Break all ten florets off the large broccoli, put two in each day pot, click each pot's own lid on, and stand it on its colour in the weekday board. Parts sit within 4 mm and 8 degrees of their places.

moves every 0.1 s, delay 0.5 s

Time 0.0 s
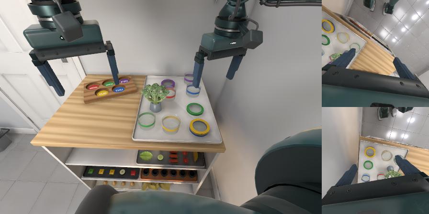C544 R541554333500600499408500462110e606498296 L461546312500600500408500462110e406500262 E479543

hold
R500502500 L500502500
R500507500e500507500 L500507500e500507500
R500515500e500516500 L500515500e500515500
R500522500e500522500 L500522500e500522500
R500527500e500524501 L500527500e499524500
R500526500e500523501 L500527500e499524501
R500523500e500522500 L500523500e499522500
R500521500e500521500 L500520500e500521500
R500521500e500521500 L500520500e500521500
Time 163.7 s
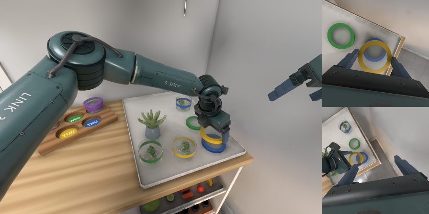C533 R588543327497585552600501505105e632521240 L550588341534592521552500414093e464516311 E512533

L454502476502492498500e458495491
L458502478501493498500e457505494
L467502483501495498500e462511497
L477502488501497499500e473510498
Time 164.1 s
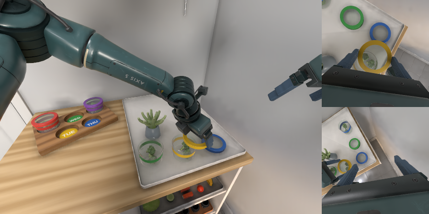C533 R588543327497585552600501505105e632521240 L531585331536589527560500420093e448501306 E512533

L488502494501498500500e488505499
L496501498500499500500e497501499
hold
hold
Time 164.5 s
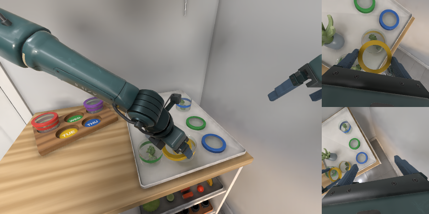C533 R588543327497585552600501505105e632521240 L513585320537587533568500426093e431498301 E512533

hold
hold
hold
L508502507
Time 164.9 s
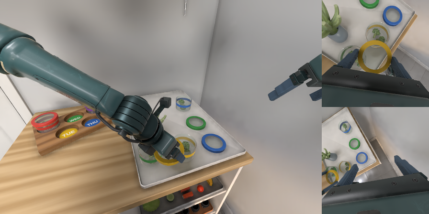C533 R588543327497585552600501505105e632521240 L509586318536586535569500428093e424500300 E512533

L516505516
L523508523
L525510524
L521508520e524506509
L515506515
L511503511
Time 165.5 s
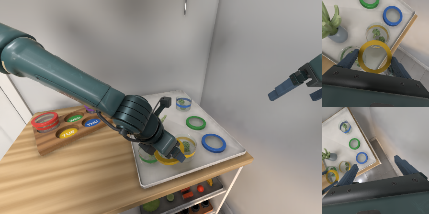C533 R588543327497585552600500505105e632521240 L510586319537586535569500428093e425500301 E512533

L509502509
L508500508
L507500507500500501500
L506500505498500503500
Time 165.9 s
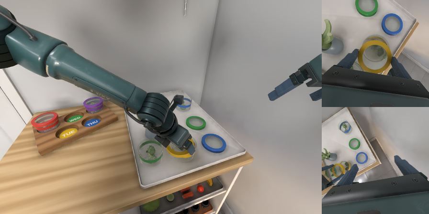C533 R588543327497585552600500505105e632521240 L518589327536587534569500428093e434504305 E512533

L504501504496500504500
L503502503495500505500
L502503502495500506500
L503503501496500505500
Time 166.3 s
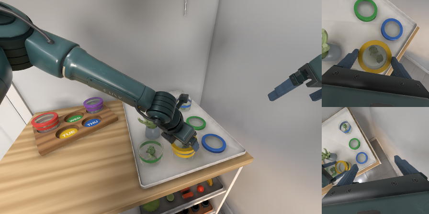C533 R588543327497585552600500505105e632521240 L523591333536586535569500428093e438505307 E512533

L502503501497500503500
hold
hold
hold
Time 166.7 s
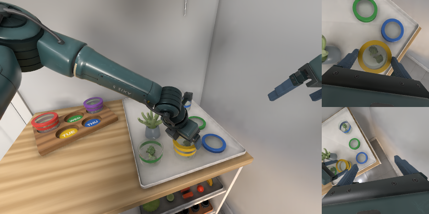C533 R588543327497585552600500505105e632521240 L525591334532590530569500428093e442506308 E512533

hold
L500506500
L500511500
L500514500e506504502
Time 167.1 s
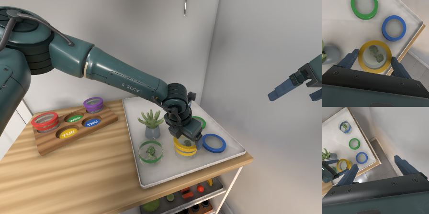C533 R588543327497585552600500505105e632521240 L526592335527593526569500428093e444508309 E512533

L500518500e507504502
L500518500
L500516500
L500508500498500502500
L500499500
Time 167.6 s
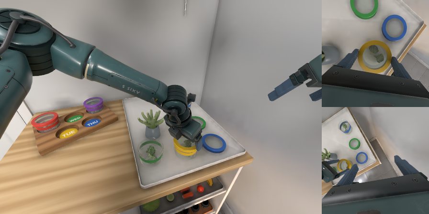C533 R588543327497585552600500505105e632521240 L526593335528592526569500428093e445508309 E512533

L500492500
L500486500
L500488500
L500494500
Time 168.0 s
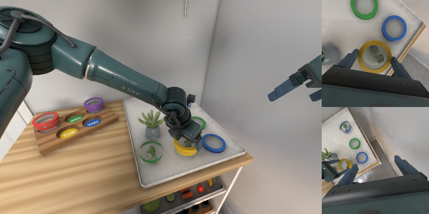C533 R588543327497585553600500505105e633521241 L526594336529592528569500428093e445508310 E512533

hold
hold
hold
L499486500
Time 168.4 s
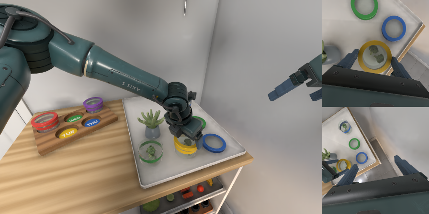C533 R588543327497585552600500505105e632521240 L526591335527593526569500428093e444507308 E512533

L497471500500499500500
L489457502500497500500
L480452504500493500500
L470451506500490500500e472479481
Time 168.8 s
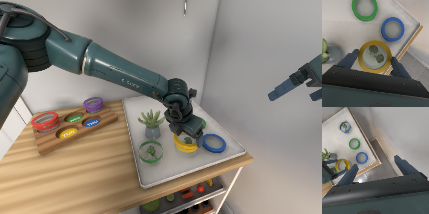C533 R588543327497585552600500505105e632521240 L526589335527593526569500428093e444506308 E512533

L463457507500487500500e469481480
L454469509500484500500e465487481
L446482511500482500500e463494482
L442492512500481500500e462499482
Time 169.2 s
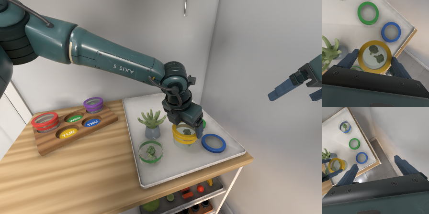C533 R588543327497585552600501505105e632521240 L523577336526593527572500430093e440502306 E512533

L441497512500480500500e464502482
L441500512499480501500e465506483
L441501512499480501500e463516487
L441502511500480500500e462525490
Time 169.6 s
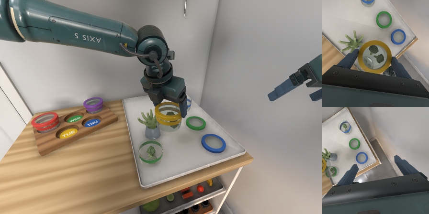C533 R588543327497585552600501505105e632521240 L506561338521592532584500446093e427495298 E512533

L440503511500479500500e463527489
L440505511500480500500e467528488
L441508512500480501500e471528488
L442511511500480501500e474530489
